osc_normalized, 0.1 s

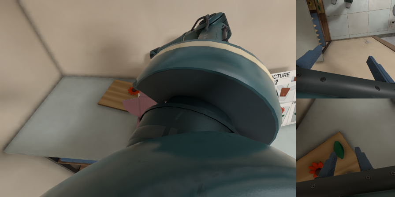R 271 -646 74, 1 0 -100, -97 23 -1, 46. L 382 168 482, 0 0 -100, 0 100 0, 110. Base. Head -66 48. Camera 61 -72 625, 27 -61 -74, -91 -41 0

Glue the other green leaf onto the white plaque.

[0.005, 0.001, 0.000, 0.000, 0.000, 0.007, 0.17, 0.000, 0.000, 0.000, 0.000, 0.000, 0.000, -1.00, 0.000, 0.000, 0.000, 0.000, 0.000]
